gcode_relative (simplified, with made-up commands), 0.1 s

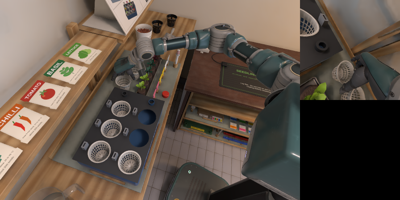R 667 -143 88, 10 -14 -98, 81 58 0, 65, tips 15 -7 125, 15 102 125, 6 44 73, -10 40 65, -21 39 59. Base. Camera 277 320 731, 26 -53 -81, -87 -50 5

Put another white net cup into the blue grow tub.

G91 G1 X0.3 Y0.6 Z-1.5 A0.0 B0.0 C0.0 S66.2
M100 (thumb) 0.0 -1.6 -1.3
M100 (index) -1.0 1.2 -0.1
